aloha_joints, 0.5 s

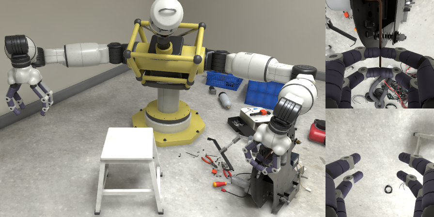R joints 119 62 -66 94 -87 115 113, 780 -590 511, 0 0 -100, -16 99 0, 105, tips 29 -65 234, 29 65 235, -29 65 235, -29 -65 235. L joints 126 60 -95 86 -75 97 83, 809 565 359, -14 -13 -98, 54 82 -19, 0, tips 29 11 209, 29 -10 210, -29 -9 208, -29 10 209. Torso joints 13. Camera 1892 290 1221, -86 -15 -49, -18 98 2
[2.205, 1.047, -1.665, 1.495, -1.314, 1.694, 1.451, 0.00, 0.029, 0.011, 0.209, 0.029, -0.010, 0.210, -0.029, -0.009, 0.208, -0.029, 0.010, 0.209, 2.082, 1.080, -1.159, 1.640, -1.522, 2.013, 1.980, 0.52, 0.029, -0.065, 0.234, 0.029, 0.065, 0.235, -0.029, 0.065, 0.235, -0.029, -0.065, 0.235, 0.013]

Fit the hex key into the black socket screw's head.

[2.203, 1.177, -1.596, 1.620, -1.290, 1.555, 1.395, 0.00, 0.029, -0.002, 0.200, 0.029, 0.011, 0.196, -0.029, 0.011, 0.197, -0.029, -0.010, 0.196, 2.082, 1.080, -1.159, 1.640, -1.522, 2.013, 1.980, 0.52, 0.029, -0.066, 0.234, 0.029, 0.066, 0.235, -0.029, 0.066, 0.235, -0.029, -0.065, 0.235, 0.013]
